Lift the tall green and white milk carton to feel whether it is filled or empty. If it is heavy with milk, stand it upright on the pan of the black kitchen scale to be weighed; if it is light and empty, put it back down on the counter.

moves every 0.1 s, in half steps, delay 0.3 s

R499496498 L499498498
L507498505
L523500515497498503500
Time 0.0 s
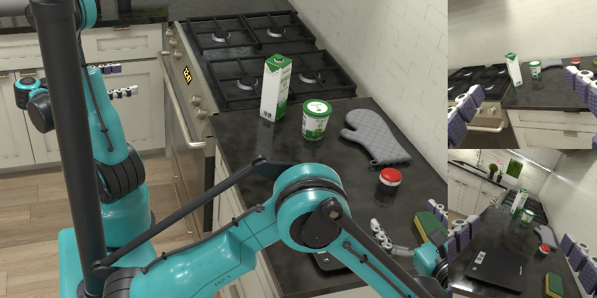C538 R599694446473507596594480528116e534630382 L444686555588507547547497412116e428606485

L546504532495496507500
L570508548493494511500
L590510563490490513500
L606514573487488516500
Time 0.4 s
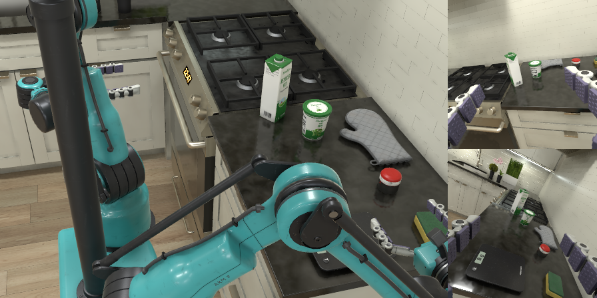C538 R599694446473507596594480528116e534630382 L446686557588508547547496412116e428606485

R497498497 L616514578486486520500
L618516581484486521500
L618516581484484521500
L620516582484484521500
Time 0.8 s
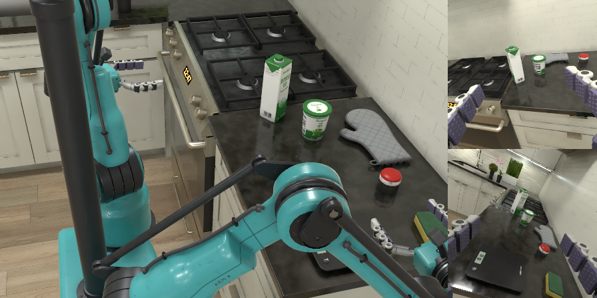C538 R599694446473507596594480528116e534630382 L460688567585517550551495414116e436604483

L618516583485484523500
L619516585485484523500
L618516583484484524500
L621516584484484524500
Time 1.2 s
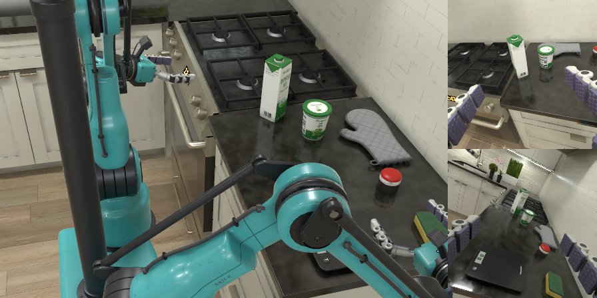C538 R599694446473507596594480528116e534630382 L480692581578532553558494419116e444603479

L621516584484484524500
L621518584485484523500
L619518585484484521500
L619520585484486521500
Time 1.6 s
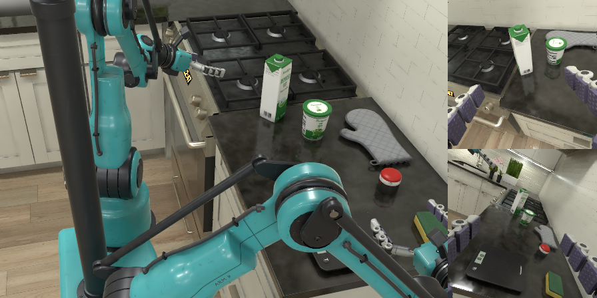C538 R599694446473507596594480528116e534630382 L496695593570545555564494424116e447603480

L619522585486486520500
L619524585486486520500
L613524580487488519500
L602522574489488518500
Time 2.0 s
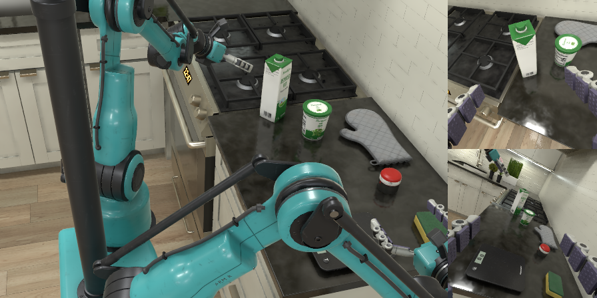C538 R599694446473507596594480528116e534630382 L518699609557560555571496430116e453605490

L583518561492490512500
L563514546495492510500
L540508529497496505500
hold
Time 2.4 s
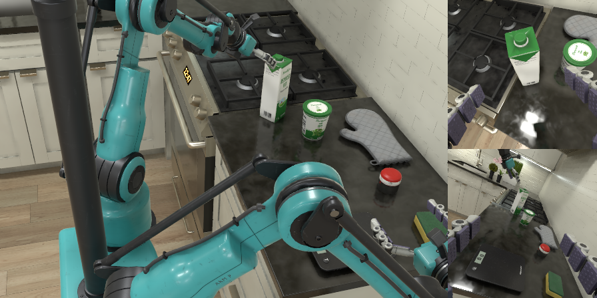C538 R599694446473507596594480528116e534630382 L534703620548569554576498435116e463611502

R497496497
hold
hold
hold
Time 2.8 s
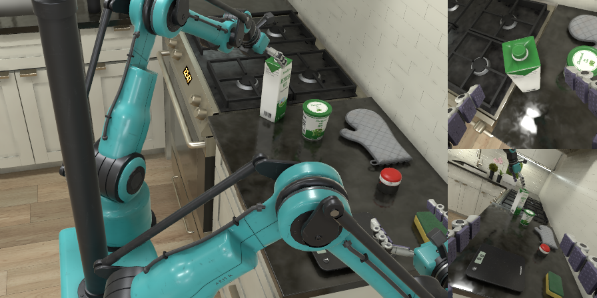C538 R599694446473507596594480528116e534629382 L542706627543573553578500437116e469616509

hold
L497494497
L496492495
hold
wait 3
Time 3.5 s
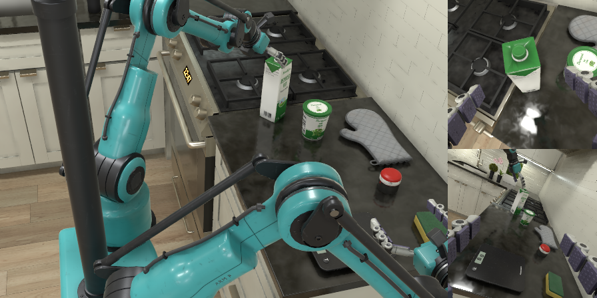C538 R599694446473507596594480528116e534630382 L542706627543573553578500437116e469616509

L505508506
L513524515
L525548529
L533568542
L540580550
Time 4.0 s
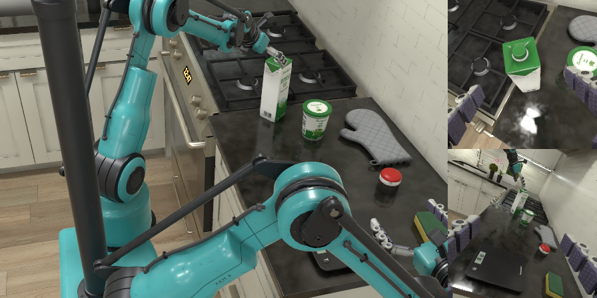C538 R599694446473507596594480528116e534630382 L542705627543573553578500437116e469616509

L541584552
L537576547
L531564537
L523548527
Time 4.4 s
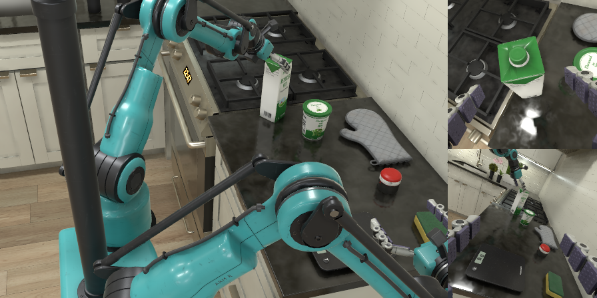C538 R599694446473507596594480528116e534630382 L547715633543573553578500437116e474623517

L516532518
L509518511
hold
hold
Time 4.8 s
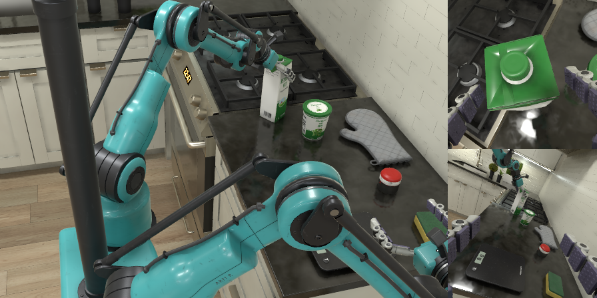C538 R599694446473507596594480528116e534629382 L553727640543573553578500437116e480633525

L500496497500498500460
L500496497500498500460
L500494497500500500460
L499496498500500500460
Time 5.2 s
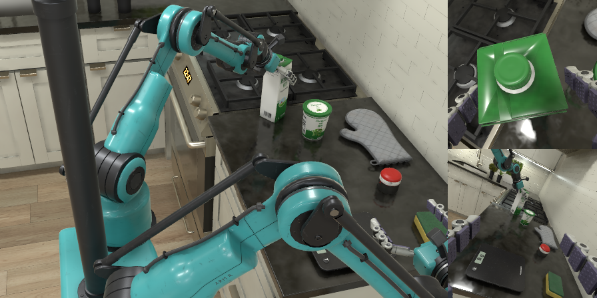C538 R599694446473507596594480528116e534629382 L554730642543573553578500437116e481636527

L497494497500500500460
L497496497502500499460
L497496497502500499490
L497496497500500500490
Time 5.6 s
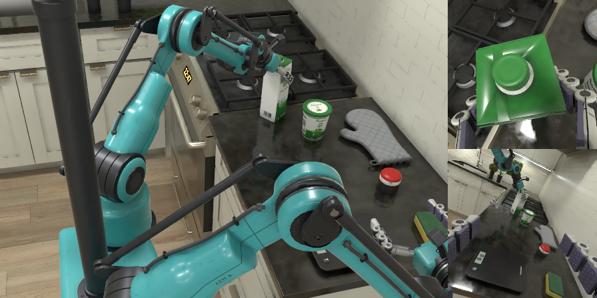C538 R599694446473507596594480528116e534629382 L555730642543573554578500437075e481636527

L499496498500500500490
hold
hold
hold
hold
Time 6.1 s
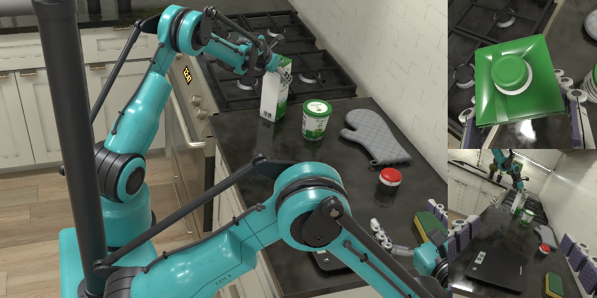C538 R599694446473507596594480528116e534629382 L554730642543573554578500437068e481636527

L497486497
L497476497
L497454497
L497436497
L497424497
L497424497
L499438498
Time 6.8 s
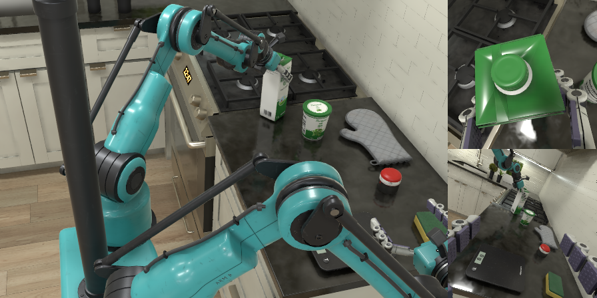C538 R599694446473507596594480528116e534629382 L554728642543573554578500437068e480635527

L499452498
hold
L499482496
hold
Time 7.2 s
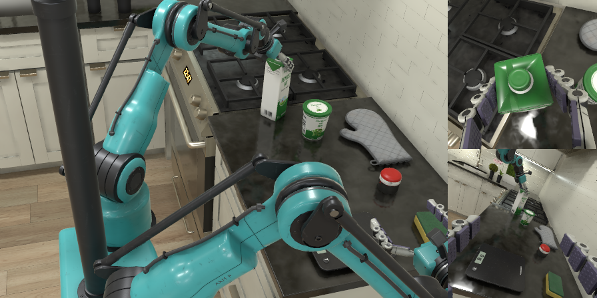C538 R599694446473507596594480528116e534629382 L554717642543573554578500437069e479630523

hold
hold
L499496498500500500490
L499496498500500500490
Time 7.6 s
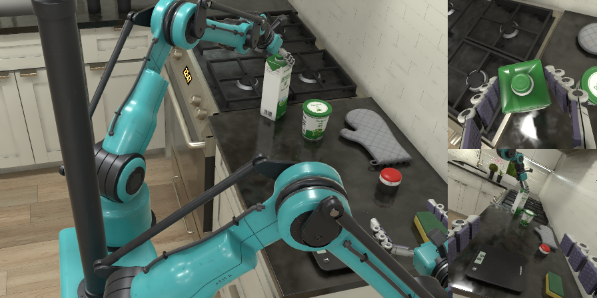C538 R599694446473507596594480528116e534630382 L554714642543572554578500437069e478629522

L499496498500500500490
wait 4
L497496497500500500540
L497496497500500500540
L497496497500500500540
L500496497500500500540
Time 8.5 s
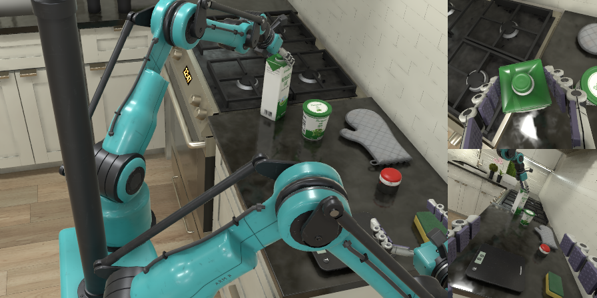C538 R599694446473507596594480528116e534630382 L554714642543573554578500437067e478629522

L500494497500500500529
hold
hold
L497496497
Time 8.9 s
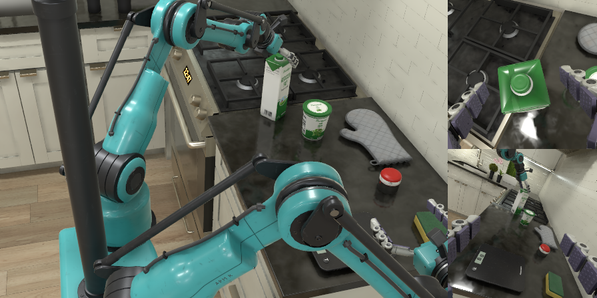C538 R599694446473507596594480528116e534630382 L554714642543573554578500437109e478629522

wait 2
L500516500
L504540505
L506564508
L509576511
L508570509
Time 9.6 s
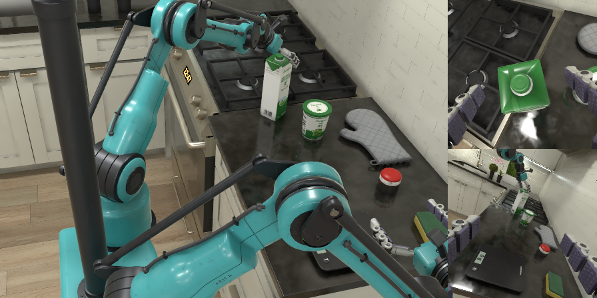C538 R599694446473507596594480528116e534629382 L554714642543573554578500437116e478629522

L505554506
L501532502
hold
hold
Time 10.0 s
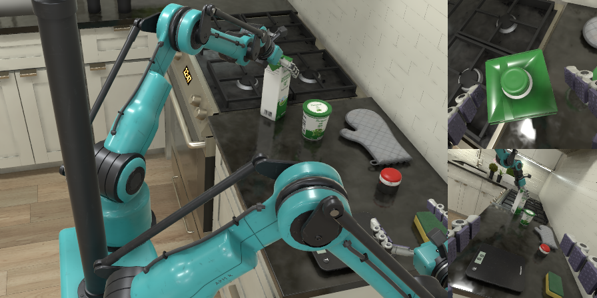C538 R599694446473507596594480528116e534629382 L556726644543572554578500437116e481635527

L497496497502498499460
L499496498502498499460
L499496498500500500460
L500496497501500502460
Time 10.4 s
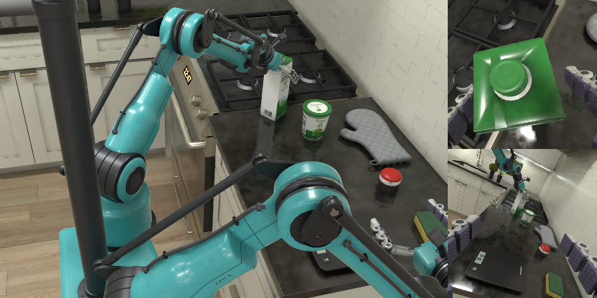C538 R599694446473507596594480528116e534629382 L556730644543573554578500437116e482638529

L497494497500500500460
L499494496500500500460
L499494496500500500490
L499494496500500500490
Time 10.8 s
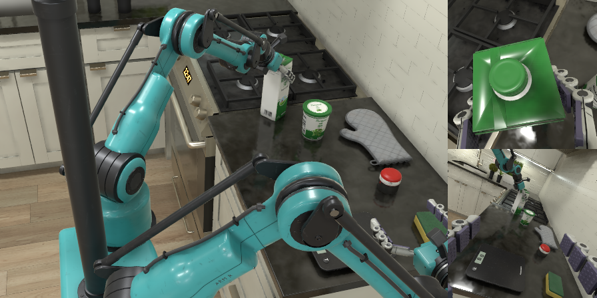C538 R599694446473507596594480528116e534629382 L556730645543572554578500438074e482638529

L497494497500500500490
hold
hold
hold
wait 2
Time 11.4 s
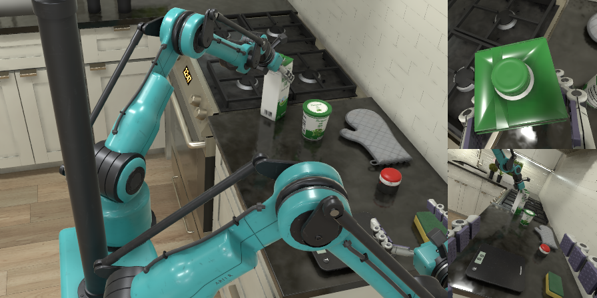C538 R599694446473507596594480528116e534629382 L556730644543572554578500438068e482638529

hold
hold
L499492496
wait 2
L499484496
L497474497
L497454497
L497438497
L496426495
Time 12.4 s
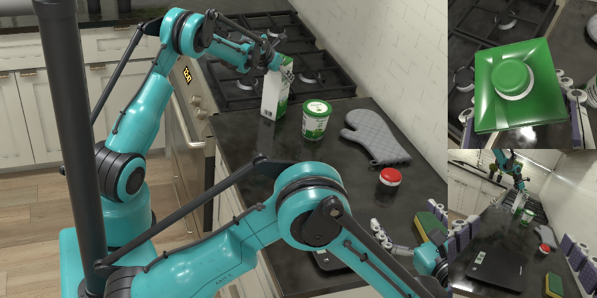C538 R599694446473507596594480528116e534629382 L556730644543572554578500438068e482638528

L496422495
L497434497
L497450497
L499468498
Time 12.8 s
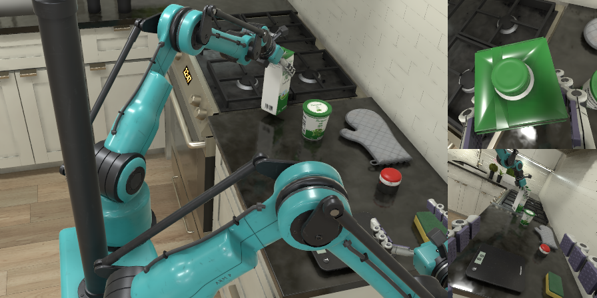C538 R599694446473507596594480528116e534629382 L556723644543573554578500438068e481634526

hold
hold
L499492496
hold
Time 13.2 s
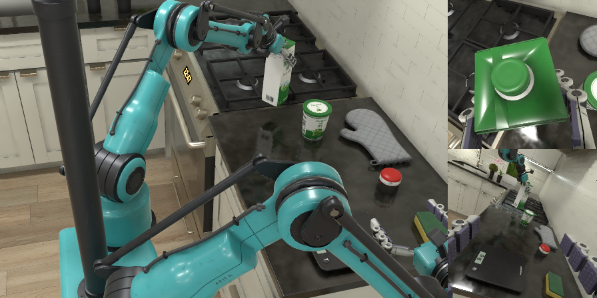C538 R599694446473507596594480528116e534629382 L556714644543572554578500438068e479631524

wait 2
L492492478500504500500
L484492456500506500500
L478490422500512500500
L476486394500516500500
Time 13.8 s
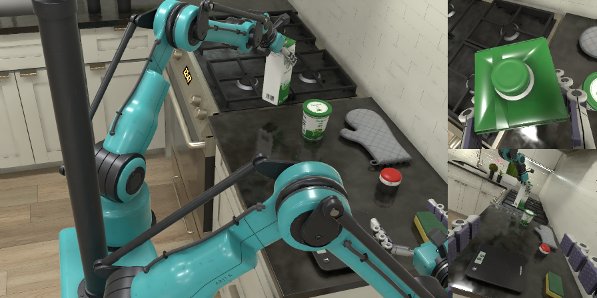C538 R599694446473507596594480528116e534629382 L556714644543572554578500438068e479631524

L482486371500522500500
L489486357500524500500
L498488349498526501500
L507490347498528501500
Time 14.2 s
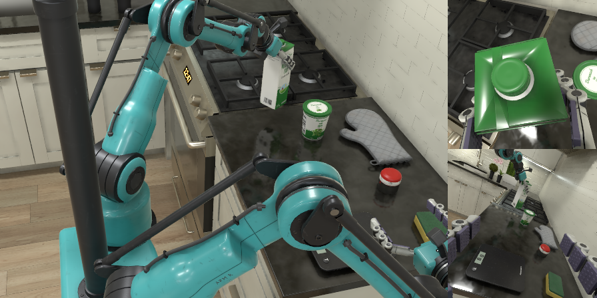C538 R599694446473507596594480528116e534629382 L554713635546572552575500434068e476625518

L517490347498530501500
L524492346500532500500
L530492346499532498500
L534494348499532498500
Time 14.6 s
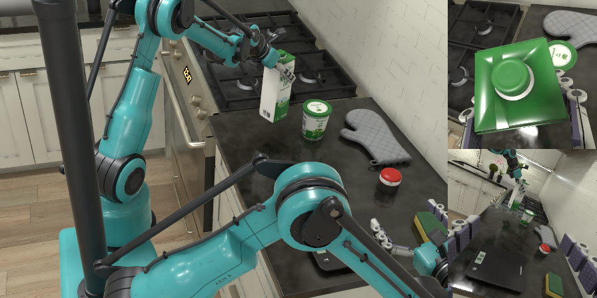C538 R599694446473507596594480528116e534630382 L553712613552572546566500425068e472616507

L539494349497532500500
L542494349498532501500
L546494351498532501500
L548496352500534500500
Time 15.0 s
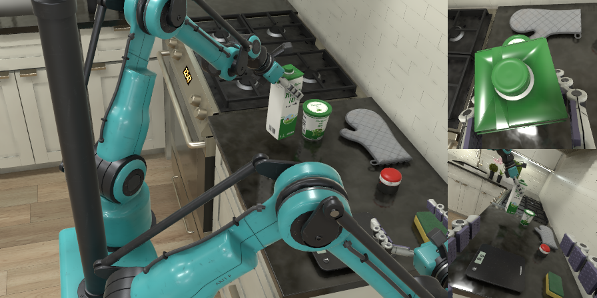C538 R599694446473507596594480528116e534630382 L558712589559572537552501415068e469610496

L552496354499534498500
L553498355499532498500
L556500356499532498500
L557500357500530500500
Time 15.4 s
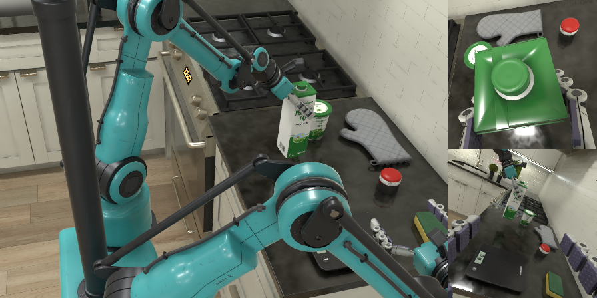C538 R599694446473507596594480528116e534630382 L565712566564572526537501407068e467607488

L561502359500530500500
L563502360498530501500
L565504361497528500500
L565506361497526500500
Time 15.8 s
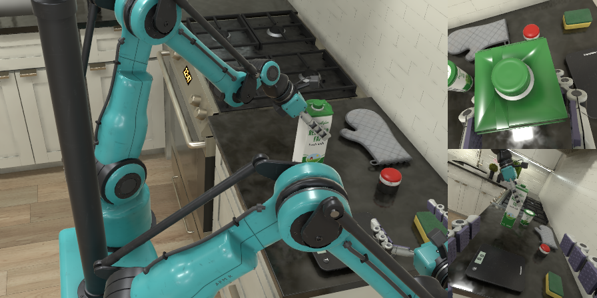C538 R599694446473507596594480528116e534630382 L574712543568572515520501402068e467606483

L567510362499520498500
L568516366500516500500
L566522373
L560530386
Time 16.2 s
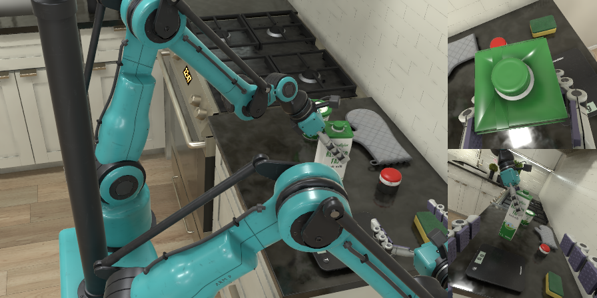C538 R599694446473507596594480528116e534629382 L585714521569572504506500400068e470606480

L546538412
L532542439499502498500
L514538467
L505528485
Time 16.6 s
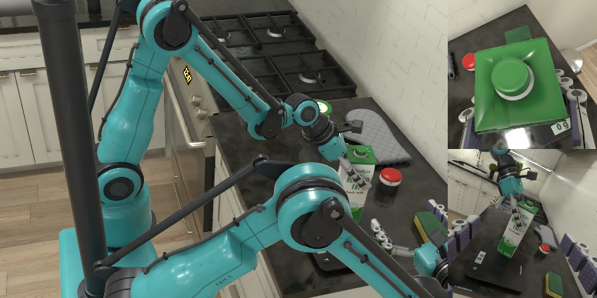C538 R599694446473507596594480528116e534629382 L595718501569573500499501400068e477608477

L499516496
hold
hold
hold
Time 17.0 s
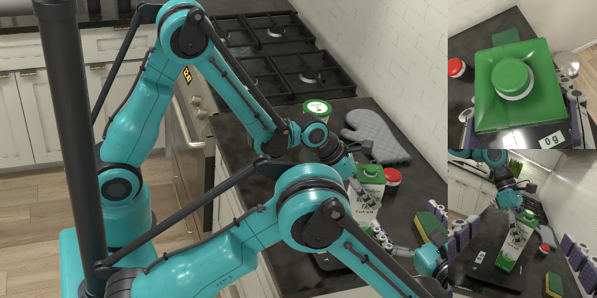C538 R599694445473507596594480528116e534629382 L600725493569572499498500400068e485611476

hold
hold
hold
L498496504
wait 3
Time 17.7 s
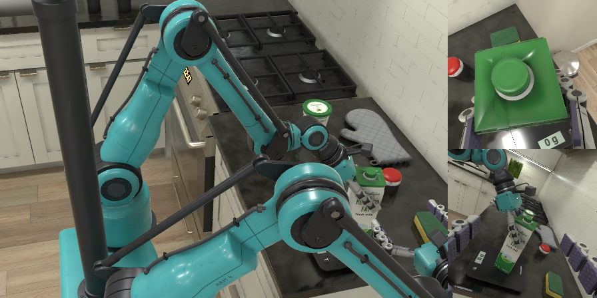C538 R599694445473507596594480528116e534629382 L600726493569572499498500400068e486612476

hold
L497498500500500500540
L497498500500500500540
L497498500500500500540
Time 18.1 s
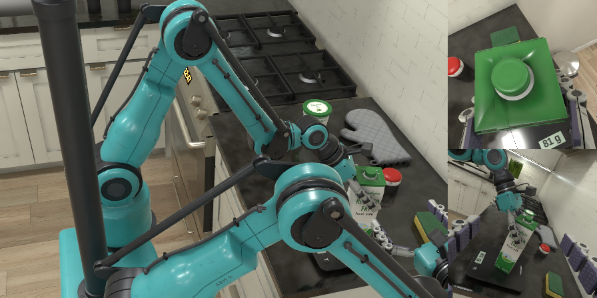C538 R599694446473507596594480528116e534629382 L600726493569572499498500400068e486612477

L497498500502500499537
hold
hold
L493490501500500500500
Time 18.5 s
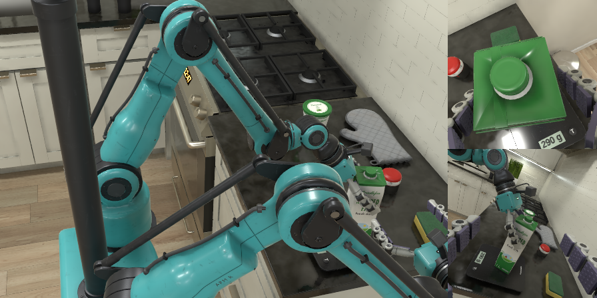C538 R599694446473507596594480528116e534629382 L600726493569572499498500400101e486612477

L480478501
L460458502
L439436502
L423418502
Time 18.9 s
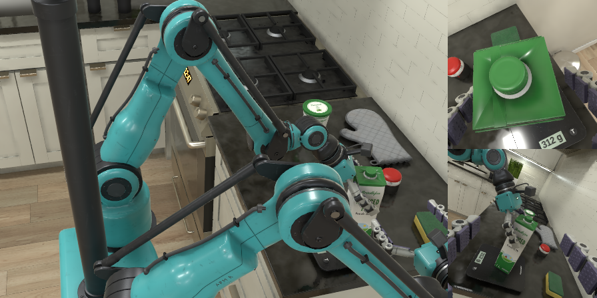C538 R599694446473507596594480528116e534630382 L600726493569572499498500400116e486612477

L412408501
L409406501
L412408501
L422418501
